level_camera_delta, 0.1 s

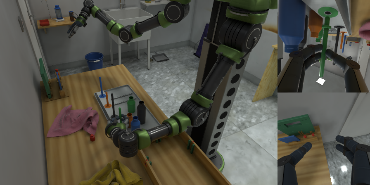R -483 475 1376, -68 71 -19, -27 0 96, 56, tips 0 -37 145, 12 36 147, -12 36 147. L -92 665 717, 9 30 95, -100 3 9, 4, tips 0 11 144, 12 -10 146, -12 -10 147. Base. Camera 786, 0 58 81, 100 0 0

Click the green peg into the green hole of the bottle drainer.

R500500500500500500501t500500500i500500500m500500500 L500505500499500501496t500481491i500519490m500520490 B500500500
